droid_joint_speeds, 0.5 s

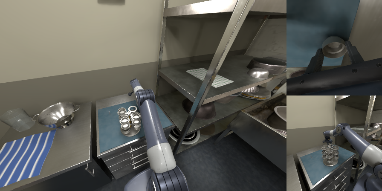R joints 7 70 30 -19 72 67, 738 -154 42, 11 -32 -94, 94 35 -1, 53. Torso joints 502. Base. Camera 23 120 671, 73 -30 -61, -38 -93 0

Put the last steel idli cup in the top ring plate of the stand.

[-0.07, -0.46, 0.40, 0.00, 0.08, 0.05, 0.60, 0.000, 0.000, 0.000, 0.000]
